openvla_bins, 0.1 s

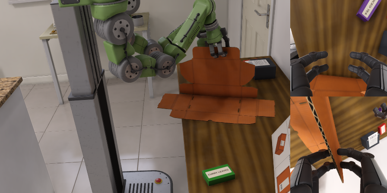R 360 -193 1499, 44 73 52, 42 -68 60, 0, tips 18 -12 128, 18 4 128, -18 10 129, -18 -6 129. L 348 -192 1776, 24 85 47, 97 -17 -17, 49, tips 19 33 132, 18 -33 131, -18 -33 132, -18 32 132. Base. Camera 849, -11 -87 -49

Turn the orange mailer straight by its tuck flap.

131 130 124 130 139 135 0 128 128 128 128 128 128 128 128 128 128 128 128 128 128 128 128 128 128 99 128 128 128 128 128 128 128 128 128 128 128 128 128 128 128
